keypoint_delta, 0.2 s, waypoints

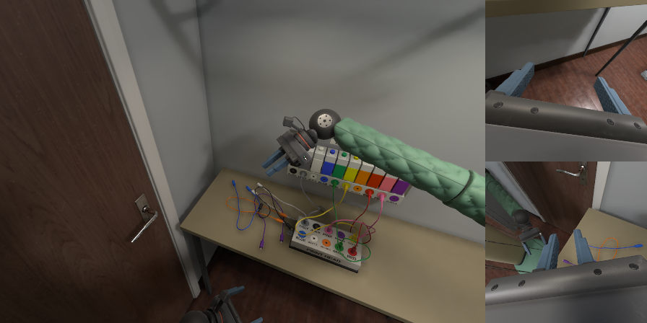R 78 478 526, -76 61 -23, -30 -1 96, 26. L 20 859 273, 74 50 45, 52 0 -85, 100. Base. Camera 1672, 0 65 76, 100 0 0

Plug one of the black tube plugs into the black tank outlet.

R489563527569514444533514424 L500500499501500502499500501 B500500500
